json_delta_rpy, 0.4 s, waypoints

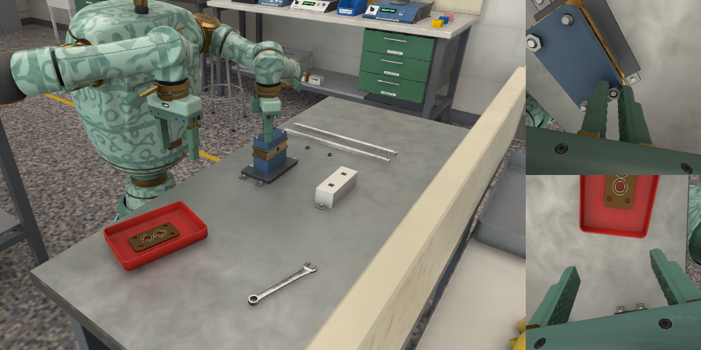R 450 -244 211, 0 0 -100, -100 -4 0, 74. L 467 59 127, 0 0 -100, 73 -68 0, 12. Base. Camera 1073 -790 629, -51 69 -51, 81 59 0

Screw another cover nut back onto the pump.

{"right": {"position": {"x": -0.3, "y": 0.6, "z": 0.7}, "rotation": {"roll": 0.3, "pitch": -0.5, "yaw": 0.6}}, "left": {"position": {"x": 0.0, "y": 0.1, "z": 0.2}, "rotation": {"roll": 0.0, "pitch": 0.0, "yaw": 19.9}, "grip": 0.23}, "base": {"forward": 0.3, "left": -0.1, "turn_left": 0.0}}
